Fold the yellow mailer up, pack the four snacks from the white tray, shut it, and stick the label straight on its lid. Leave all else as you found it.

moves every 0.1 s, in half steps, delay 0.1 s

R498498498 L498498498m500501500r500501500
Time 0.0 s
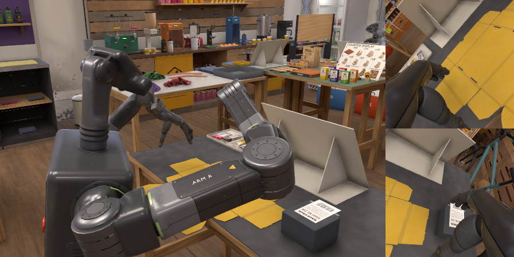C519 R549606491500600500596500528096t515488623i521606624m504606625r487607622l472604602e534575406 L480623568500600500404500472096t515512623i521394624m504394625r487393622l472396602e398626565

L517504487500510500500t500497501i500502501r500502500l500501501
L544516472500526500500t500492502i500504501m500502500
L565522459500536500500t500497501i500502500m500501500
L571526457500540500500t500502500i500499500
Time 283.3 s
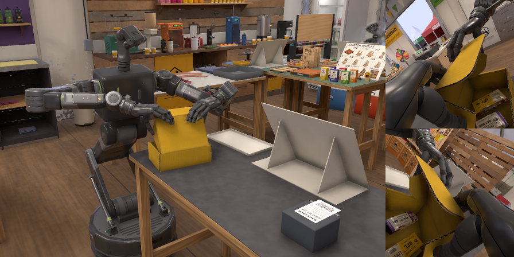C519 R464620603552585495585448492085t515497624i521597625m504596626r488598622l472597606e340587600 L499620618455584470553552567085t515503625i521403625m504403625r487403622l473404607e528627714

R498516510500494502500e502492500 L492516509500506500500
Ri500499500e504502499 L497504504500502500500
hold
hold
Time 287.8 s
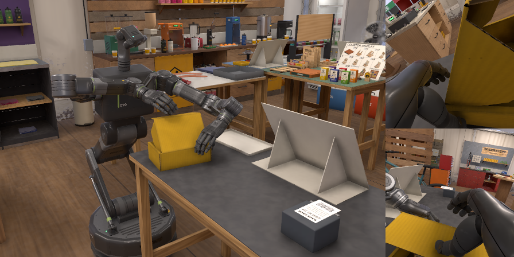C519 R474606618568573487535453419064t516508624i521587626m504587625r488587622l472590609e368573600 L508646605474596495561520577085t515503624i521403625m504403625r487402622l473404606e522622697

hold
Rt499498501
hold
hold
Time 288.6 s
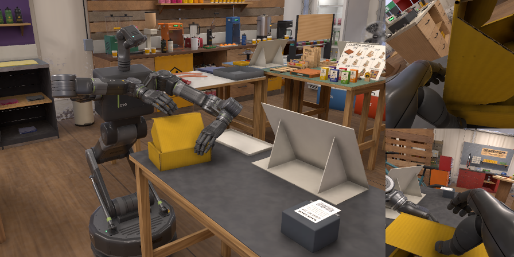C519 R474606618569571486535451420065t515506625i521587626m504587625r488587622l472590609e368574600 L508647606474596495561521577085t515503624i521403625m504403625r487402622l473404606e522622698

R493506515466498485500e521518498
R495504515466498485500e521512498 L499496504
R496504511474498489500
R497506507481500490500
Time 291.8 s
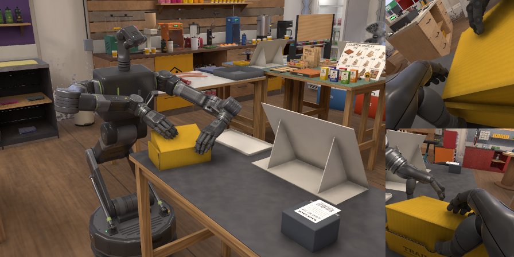C519 R473633622561579503540473413064t516506624i521584626m504587625r488592621l473587609e370588597 L508646607474596494560521578085t515503624i521403625m504403625r487402622l473403606e523623700

R496506511530500512500t499501500l500499500e492490500
R496508511532500512500i500501500m500501500l500502500
R496508509526500511500t499499500i500502500r499492501
R497510507519500510500r499490501
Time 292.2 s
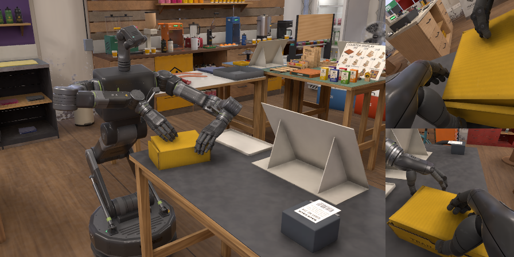C519 R472634624554582520542494409062t515508624i521585626m504585625r488595621l472588609e368585598 L508646607474596494560521578085t515503624i521403625m504403625r487402622l473404606e523623700

R497506504511500504500r499489501
Rr499492500
hold
Rr499496500
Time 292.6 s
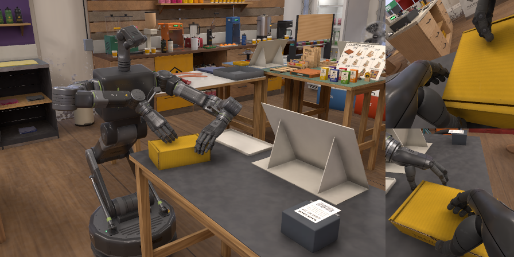C519 R472635625552582525542501409064t515507624i521587626m504586625r488585621l472589609e368586597 L508646607474596494560521578085t515503624i521403625m504403625r487402622l473404606e523623700

hold
Rr499499501
hold
Rr499500500 L500498500
hold
Rr499501500
hold
Rr499502500
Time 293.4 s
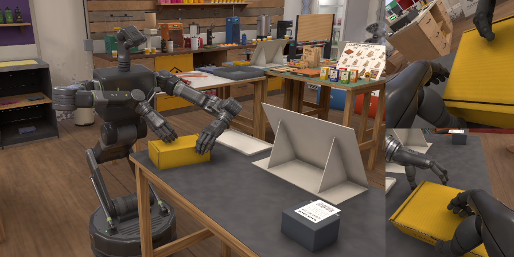C519 R472635625552582525542502409064t515507624i521587626m504586625r488585621l472589609e368586597 L508646607474596494560521578085t515503624i521403625m504403625r487402622l473404606e523623700

L500496502
R500494502r499502500e500516500 L500490502
R500480502r499503501e496536501 L498476502e487488495
R498462502498500500500e493540505 L496458501498500498500e475478491
R496448501r501500500e492534511 L495448503e472466489
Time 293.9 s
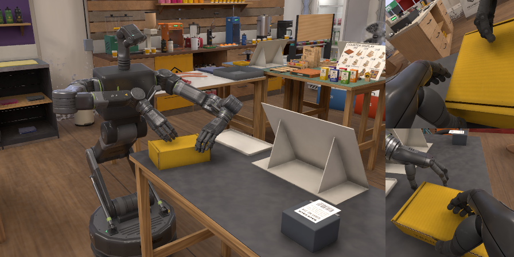C519 R472633625551582525542502409065t515507624i521587626m504586625r487588622l472589609e367589597 L509643607474596494560521578085t515503624i521403625m504403625r487402622l473403606e522622700

R496438501e495524515 L497438504e472454487
R498444502e497514518 L499446504e474454487
R500454500e499502518 L498454502e476454489
R500460500e499496518 L498458500e479452492
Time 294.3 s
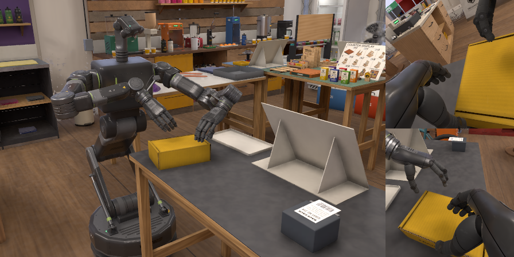C519 R471621625551582525542501409065t515507624i521587626m504586625r488587622l472589609e366593600 L508632608475597494560521577085t515503624i521403625m504403625r487402622l473403606e517614698

R500458502e499496518 L500458500e479452492
R500454500e501496518 L500456502e480452490
R500456500e501496518 L498458502e479452492
R498458502e502500521 L498458502e480452490
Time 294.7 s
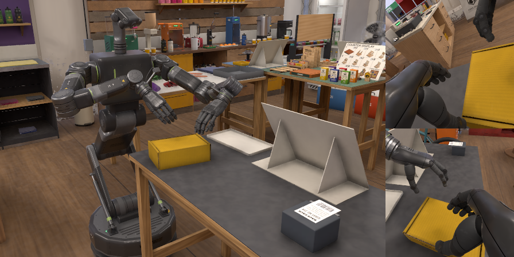C519 R472612625551582525542501409065t515507624i521587626m504586625r488587622l472589609e366592604 L509623607475596494560521578085t515503624i521403625m504403625r487402622l473403606e513604696

R498462502e504506523 L498460500e480452490
R500470500e505512527 L498470500502500500500e480456490
R500484500e507526526 Le481474490
R500496502502500500500e507528518 L500496502
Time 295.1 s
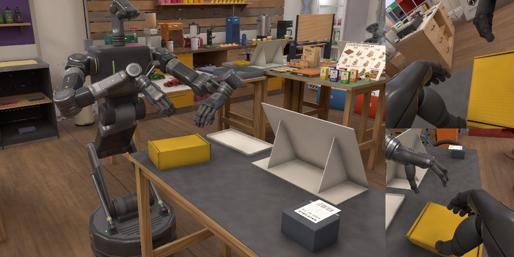C519 R472605625551582525542501409065t515507624i521587626m504586625r488587622l472589609e366593609 L508616607474596494560520578085t515503624i521403625m504403625r487402622l473403606e509595695

R498500502e504518509
hold
hold
hold
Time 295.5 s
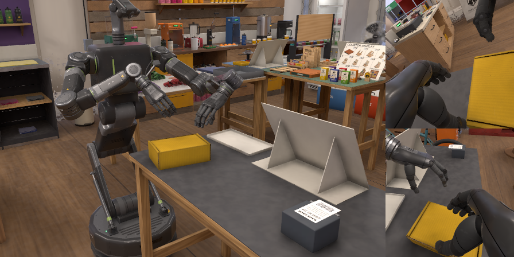C519 R472606625551582526542502409065t515507624i521587626m504586625r488587622l472589609e367597611 L509617607474596495560520578085t515503624i521403625m504403625r487402622l473403606e507594694

R484478479485496493500t500503500i500497500m500497500r500497500l500496500 L505478505489490504500t500495500i500504500m500503500r500503500l500503502
R468458453472490487500t500509500i500492500m500491500r500491500l500490500 L515460509480478506500t500489500i500509500m500509500r500509500l500509503
R459446439465486483500t500512500i500489500m500488500r500488500l500488500 L518452514476474508500t500486500i500512500m500512500r500512500l500510503
R458446441465486483500t500511500i500488500m500488500r500488500l500488500 L518452512474474507500t500487500i500512500m500512500r500512500l500510501
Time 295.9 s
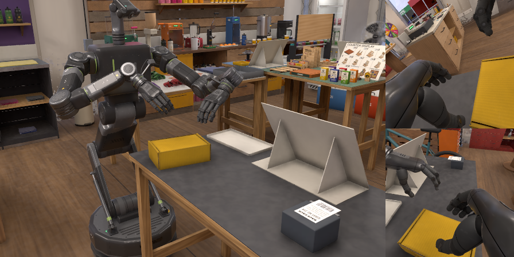C519 R468601618555582517546488412054t515512624i521581626m504581625r488581622l473581609e362595610 L511612608473595484551529581071t515496624i521410625m504409625r487409622l473410609e509597698

R458448441466486483500t500510500i500488500m500488500r500488500l500493500 L518452512474474509500t500488500i500512500m500512500r500512500l500511500
R461450440466486485500t500509500i500494500m500495500r500495500l500495500e423474498 L519452510474474509500t500489500i500512500m500512500r500512500l500511500
R461450440465486483500t500503500i500495500m500495500r500495500l500496500 L519454510476474510500t500491500i500511500m500512500r500512500l500505500
R461450440465486483500t500504500m500498500 L518454512476474508500t501498500i500502500m500501500r500506500l500504500
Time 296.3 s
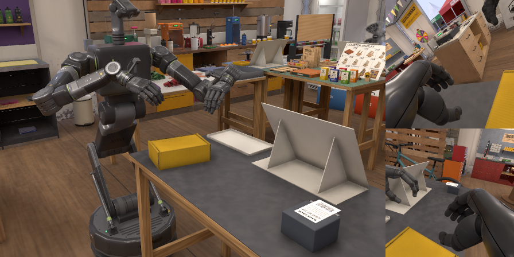C519 R460590605563578503552462423029t515525625i521569626m504569625r488569622l473572609e346591609 L515602609472588461534547582041t515481624i521426625m504425625r487424622l473424609e511605708

R460452442466486483500t500504499i500495499m500497499 L518454512476474508500t501485497i500508499m500504499r500504500l500504500
R460450442466486483500t500502500i500499500m500499500 L516454511474474507500t500499500i500502500m500503500
R461452440466486483500 L517456509474474509500t500499500m500502500
R462454442468486484500 L519456510474474509500t501489497i500508498m500505499
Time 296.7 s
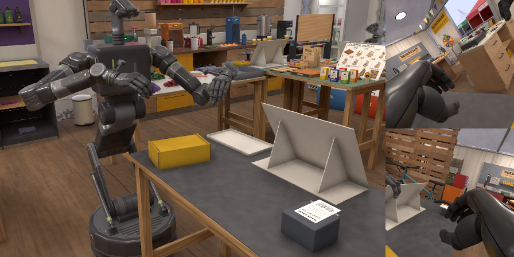C519 R452580592572569492553439441023t515528624i521566625m504566625r488567622l473569609e331587611 L519592610477578442515562577027t515473623i521432625m504430625r487430622l473428609e510611714

R476470465480492490500 L519456510476474508500t500501501i500499500m500501500
R490486488 L517454509476474508500
L517454509474474507500i500495501m500498501
L517456509474474509500
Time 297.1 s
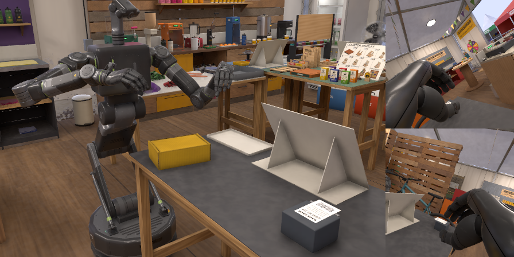C519 R448575585576564488552429452024t515527625i521566626m504566625r488567622l473569609e324583613 L523583611485565426498575566027t515474624i521431625m504432625r487430622l473428609e508617718

L517456509474474509500
L517456509476474508500e464526485
L515454509476474508500
L515458509476474508500
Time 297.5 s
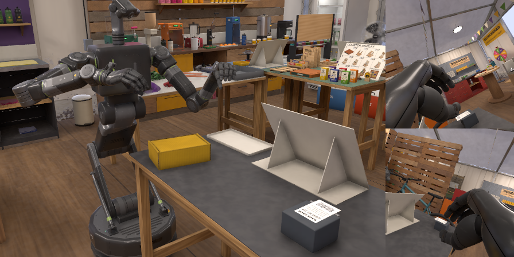C519 R449575585576564488552429452024t515527625i521566626m504566625r488567622l473569609e324583613 L527573612497550413482585550029t515475624i521431625m504431626r487430622l473428609e502622717

L509472506485484505500
L504488503494494501500
hold
hold
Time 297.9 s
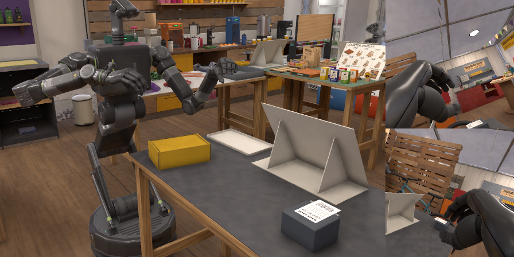C519 R448575585576564488552429452024t515527625i521566626m504566625r488567622l473569609e324583613 L529569612504542409475588539029t515475624i521431625m504431626r487430622l473428609e496625714

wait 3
R502498502
hold
R502498502
R501498504498500500500
hold
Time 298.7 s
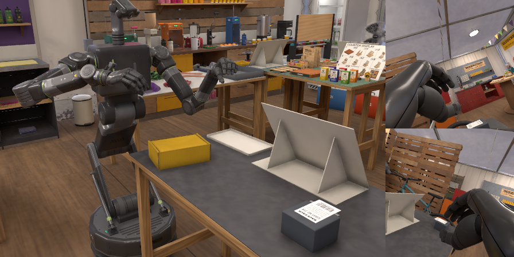C519 R449575585576564488552429452024t515527625i521566626m504566625r488567622l473569609e325583613 L529569612504542409475588540029t515475624i521431625m504431626r487430622l473428609e496625714

hold
B499502499
B497507496
B495515491
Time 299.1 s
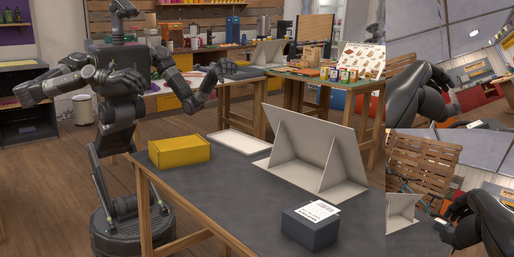C519 R449575585576564487551429452024t515527625i521566626m504566625r488567622l473569609e325584613 L529569612504542409475588540029t515475624i521431625m504431626r487430622l473428609e496625714

R503496507 B493523485
B490530481
B487537477
B485543473
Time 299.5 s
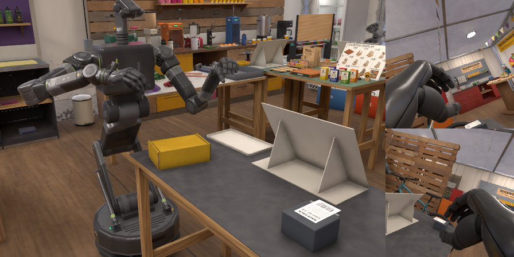C519 R449575591576564484549429450024t515527625i521566626m504566625r488567622l473569609e327584624 L531569615500542409477588541029t515475624i521431625m504431626r487430622l473428609e502625718

L499498504 B484549469
B483554465
B481558463
B480562461
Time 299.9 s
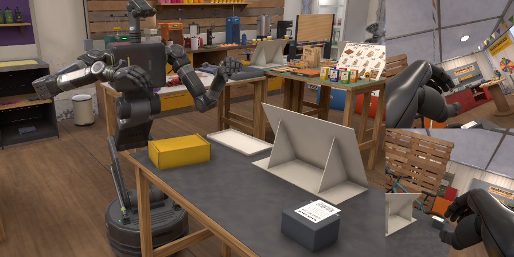C519 R451575604574564477544429446024t515527625i521566626m504566625r488567622l473569609e333584648 L535569620492542410481588543029t515475624i521431625m504431626r487430622l473428609e516625725

B479565460
B479566459
B479566458
B479566458
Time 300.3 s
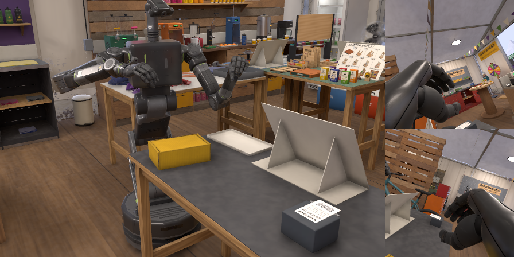C519 R457575621570564468538429441024t515527625i521566626m504566625r488567622l473569609e344584679 L541569627481542411486588545029t515475624i521431625m504431626r487430622l473428609e535625734

B480565459
B480563460
B481559463
B482555466
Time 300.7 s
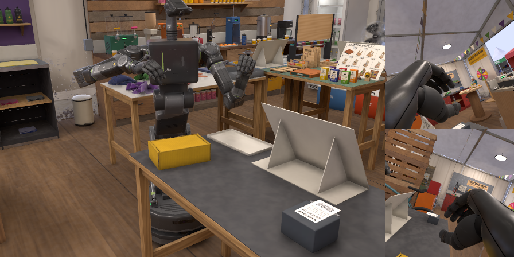C519 R464575637566564459530429436024t515527625i521566626m504566625r488567622l473569609e359584710 L548569633469542414492588546029t515475624i521431625m504431626r487430622l473428609e555625739

B484549469
B485544472
B487539475
B490532480
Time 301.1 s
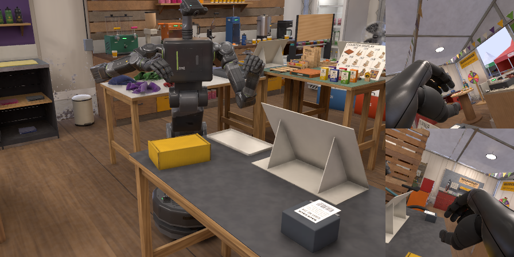C519 R471575650561564453523429434024t515527625i521566626m504566625r488567622l473569609e373584732 L555569637461542418496588547029t515475624i521431625m504431626r487430622l473428609e572625742

B492524485
B494516490
B497508494
B499504497
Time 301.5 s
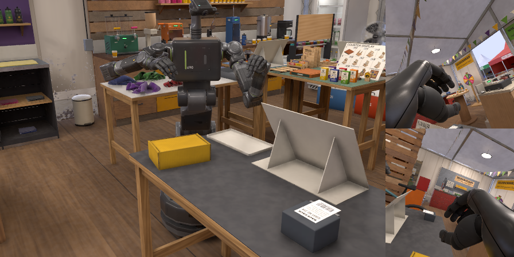C519 R475575655559564450520429433024t515527625i521566626m504566625r488567622l473569609e382584742 L558569638457542420498588547029t515475624i521431625m504431626r487430622l473428609e580625742

B500507495
B500515490
B499524484
B499532479
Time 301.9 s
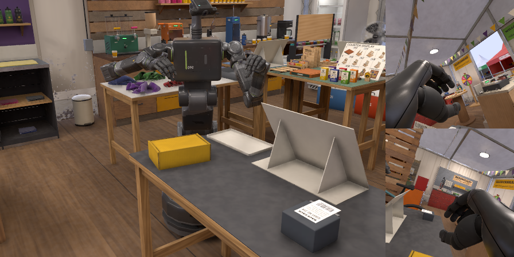C519 R474575656558563449518429432024t515527625i521566626m504566625r488567622l473569609e384584745 L556569637456542421500588547029t515475624i521431625m504431626r487430622l473428609e583625741

B499539474
B499545469
B499550465
B499556461
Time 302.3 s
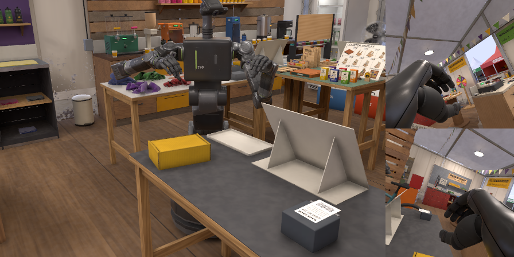C519 R481575660554564445514429431024t515527625i521566626m504566625r488567622l473569609e397584755 L563569635450542424503588547029t515475624i521431625m504431626r487430622l473428609e596625736

B499560459
B499563457
B500566455
B500567454
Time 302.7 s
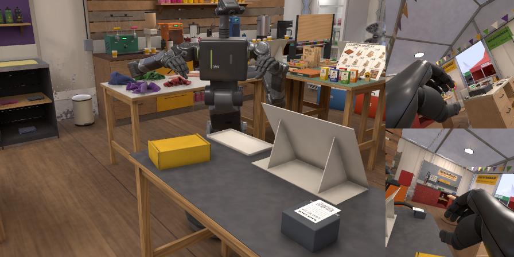C519 R490575664547564439505429430024t515527625i521566626m504566625r488567622l473569609e419584769 L567569629441542431509588546029t515475624i521431625m504431626r487430622l473428609e613625725

B500567454
B499567454
B499565455
B499561458
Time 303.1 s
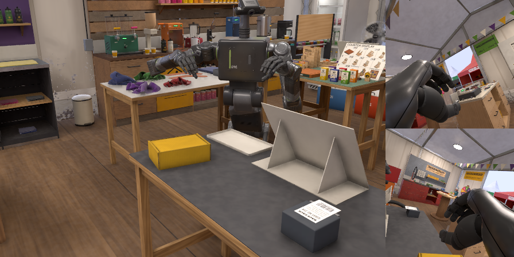C519 R501575667537564433495429430024t515527625i521566626m504566625r488567622l473569609e446584781 L573569621431542440515588544029t515475624i521431625m504431626r487430622l473428609e631625710

B500558460
B499554463
B499547468
R497498504 B499541472
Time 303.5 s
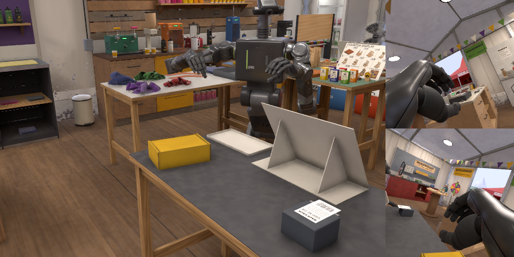C519 R512575668529564428486429431024t515527625i521566626m504566625r488567622l473569609e470584789 L577569614425542449521588542029t515475624i521431625m504431626r487430622l473428609e646625696

B499534476
B499527481
B500519487
B500510493
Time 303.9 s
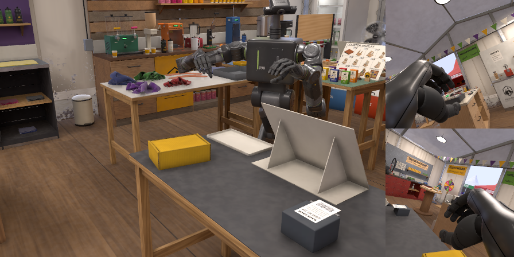C519 R518575669523564427481429432024t515527625i521566626m504566625r488567622l473569609e485584792 L579569610421542455524588540029t515475624i521431625m504431626r487430622l473428609e653625686

B500504498
B501504499
B504510496
B506517493
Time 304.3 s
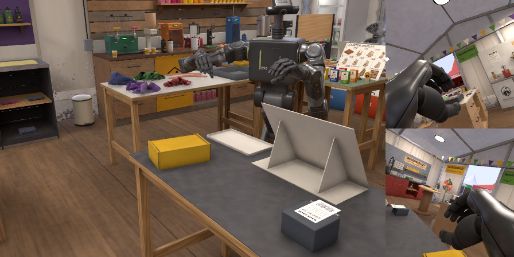C519 R518575669522564426480429433024t515527625i521566626m504566625r488567622l473569609e488584792 L578569609420542456524588540029t515475624i521431625m504431626r487430622l473428609e655625684

B508524491
B510529489
B513534487
B515540485
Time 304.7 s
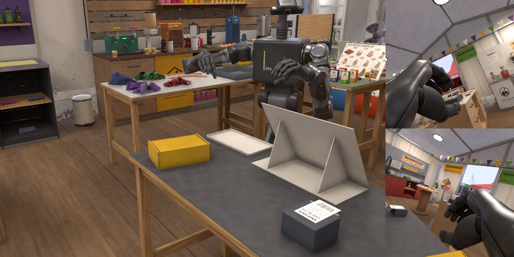C519 R522575663520564426478429433024t515527625i521566626m504566625r488567622l473569609e495584787 L581569602419542458525588539029t515475624i521431625m504431626r487430622l473428609e659625675

B516544483
B518549481
B519553480
B521557478
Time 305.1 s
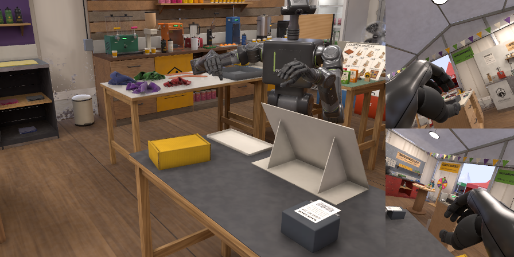C519 R529575652517564425475429434024t515527625i521566626m504566625r488567622l473569609e509584777 L585569588417542462527588538029t515475624i521431625m504431626r487430622l473428609e667625657

B522560477
B523563476
B524565475
B525566474
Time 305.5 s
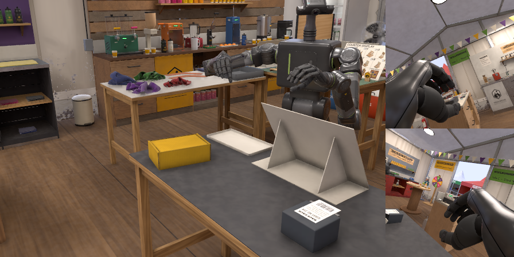C519 R538575637511564424470429436024t515527625i521566626m504566625r488567622l473569609e527584763 L589569569415542468530588536029t515475624i521431625m504431626r487430622l473428609e676625631

B525567474
B525567474
B525568474
B525566474
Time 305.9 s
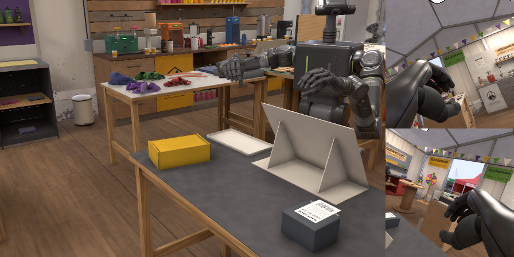C519 R547575618505564423465429439024t515527625i521566626m504566625r488567622l473569609e546584745 L592569547413542475533588533029t515475624i521431625m504431626r487430622l473428609e683625602

B525565475
B523563476
B522560477
B522558477
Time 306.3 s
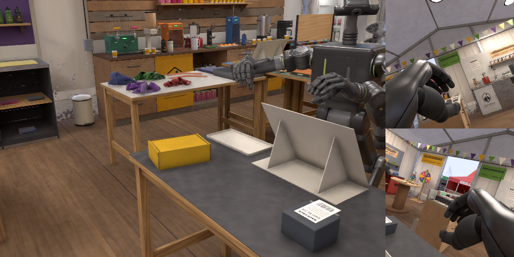C519 R554575599499564423461429442024t515527625i521566626m504566625r488567622l473569609e562584727 L594569524411542482535588531029t515475624i521431625m504431626r487430622l473428609e689625573

B520555479
B518550481
B517546482
B515541484
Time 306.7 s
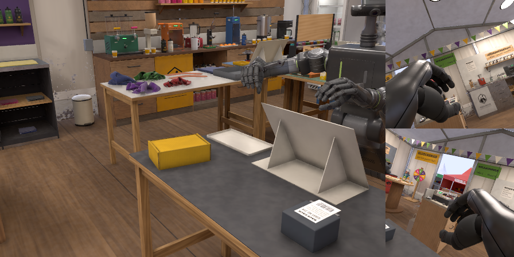C519 R559575584494564423457429444024t515527625i521566626m504566625r488567622l473569609e575584710 L594569506410542488537588529029t515475624i521431625m504431626r487430622l473428609e692625549

B513536486
B511530489
B509525491
B506519493
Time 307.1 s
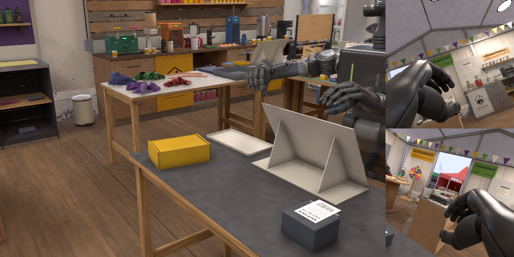C519 R562575573491564424455429446024t515527625i521566626m504566625r488567622l473569609e584584699 L593569494409542492538588527029t515475624i521431625m504431626r487430622l473428609e693625532

B504512495
B502506497
hold
hold
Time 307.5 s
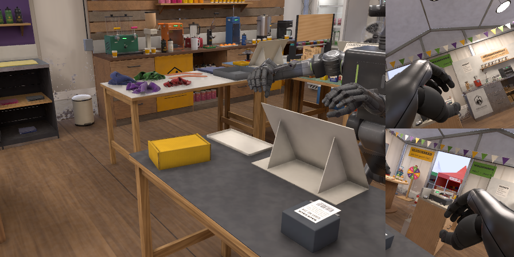C519 R563575569489564424454429447024t515527625i521566626m504566625r488567622l473569609e587584694 L593569490409542493539588526029t515475624i521431625m504431626r487430622l473428609e693625526

hold
hold
hold
hold
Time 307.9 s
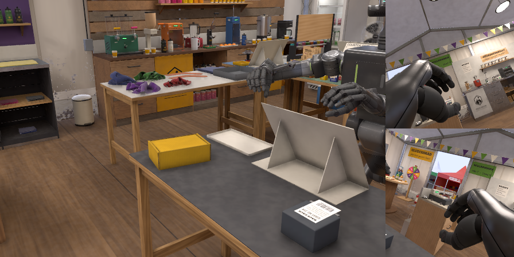C519 R562575570489564424454429447024t515527625i521566626m504566625r488567622l473569609e587584694 L592569490409542493539588526029t515475624i521431625m504431626r487430622l473428609e693625526

hold
hold
L522532500500500498500
L543568498
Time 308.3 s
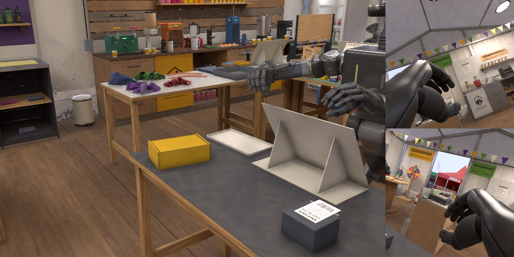C519 R562575570489564424454429447024t515527625i521566626m504566625r488567622l473569609e587584694 L593569490409542493539588526029t515475624i521431625m504431626r487430622l473428609e693625526

L554588494503500496500
L552586496
L544590496503500496500
L533594498e567524521
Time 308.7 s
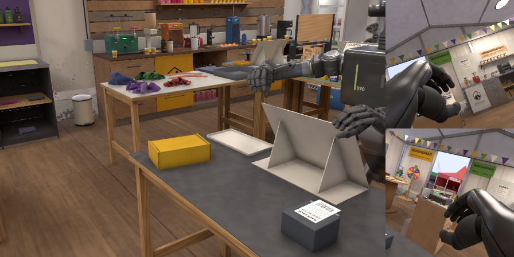C519 R563575569490564424454429447024t515527625i521566626m504566625r488567622l473569609e587584694 L603587489410544494541587527029t515475625i521431625m504431626r487430622l473428609e708633529

L522596500501500496500
L514598501
L508598501500500498500
L504600501502500498500e529510518
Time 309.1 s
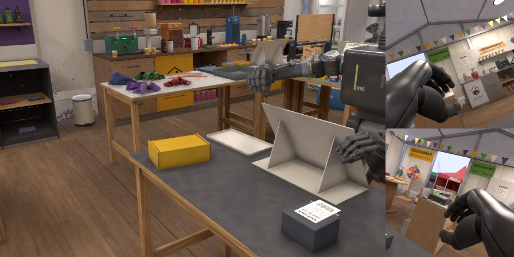C519 R563575570489564424454429447024t515527625i521566626m504566625r488567622l473569609e586584694 L607608489411546494542586528029t515475624i521431625m504431626r487430622l473428609e721636532

L502600500e503520537
L498600500e479526555
L494600497e462526562
L493592497e455518555
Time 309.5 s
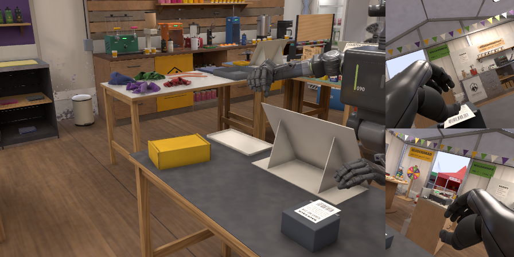C519 R563575569489564424454429447024t515527625i521566626m504566625r488567622l473569609e586584694 L607629489412546495543586529029t515475625i521431625m504431626r487430622l473428609e723640539

L494556499e470510531
L498518500e488502510
L502500498
L502498500500500498500
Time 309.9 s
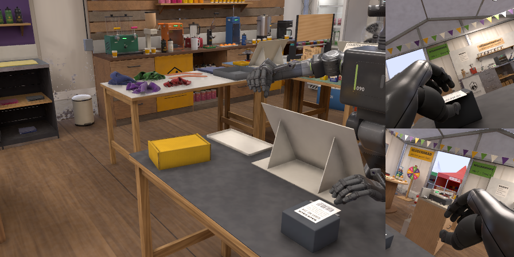C519 R562575570489564424454429447024t515527625i521566626m504566625r488567622l473569609e586584694 L606639489411546494543586529029t515475625i521431625m504431626r487430622l473428609e716643547

hold
L502498500
hold
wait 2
L503498496
